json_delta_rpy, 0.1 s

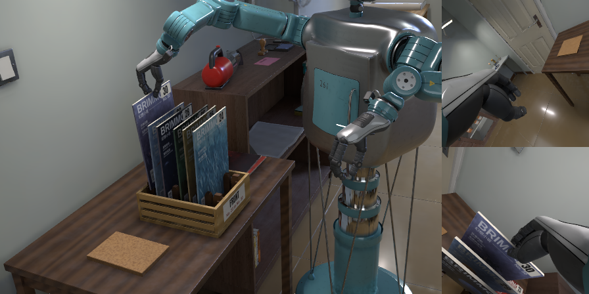R 627 -227 380, -5 -4 -100, 61 -79 1, 0, tips 15 40 123, 20 54 124, 4 54 125. L 437 382 313, 17 0 -99, -99 0 -17, 25, tips 15 -27 124, 22 -67 125, 4 -67 125. Base. Camera 1153 1123 842, -44 -80 -41, -86 51 -6

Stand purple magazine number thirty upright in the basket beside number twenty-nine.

{"right": {"position": {"x": 0.2, "y": -0.1, "z": -2.3}}}
